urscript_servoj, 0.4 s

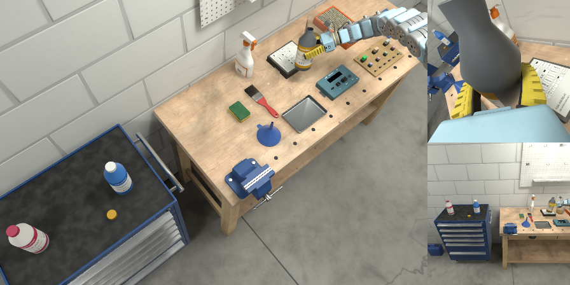R joints -8 23 34 -11 -84 26 -122, 687 -291 115, 86 29 -42, 20 -95 -24, 73. Torso joints 544. Base. Camera 842 905 1396, 10 -44 -89, -98 -22 -1
servoj([-0.1455, 0.4006, 0.5959, -0.1910, -1.4636, 0.4556, -2.1359])
rq_move(52)
set_torso([0.544])
set_base([0.000, 0.000, 0.0000])

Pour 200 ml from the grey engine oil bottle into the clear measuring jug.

servoj([-0.2503, 0.4222, 0.5844, -0.2299, -1.3639, 0.4217, -2.5072])
rq_move(78)
set_torso([0.545])
set_base([0.000, 0.000, 0.0002])
